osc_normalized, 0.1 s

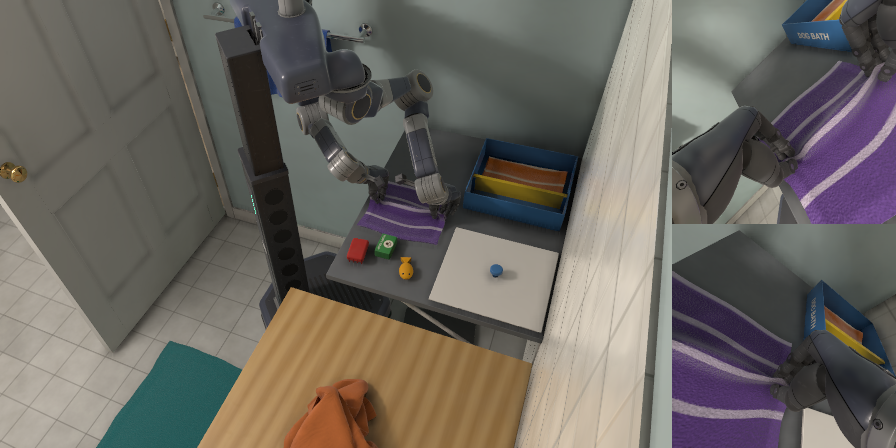R 330 -266 34, 0 4 -100, 80 60 2, 3, tips 16 26 124, 20 44 123, 4 45 125, -12 47 122, -28 49 109. L 202 -136 33, 9 -5 -99, -88 -48 -5, 3, tips 16 -28 124, 20 -44 123, 4 -48 124, -13 -47 122, -28 -49 110. Base. Camera -291 -1295 1275, 19 65 -73, 93 -35 -7

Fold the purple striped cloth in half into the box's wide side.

[0.023, 0.024, 0.087, -0.012, 0.009, 0.001, 1.00, 0.000, 0.000, 0.000, 0.000, 0.000, 0.000, 0.000, 0.000, 0.000, 0.000, 0.000, 0.000, 0.000, 0.000, 0.000, 0.024, 0.021, 0.082, 0.002, -0.020, -0.009, 1.00, -0.006, -0.006, 0.001, 0.000, 0.000, 0.000, 0.000, 0.000, 0.000, 0.000, 0.000, 0.000, 0.000, 0.000, 0.000, 0.000, 0.000, 0.000]
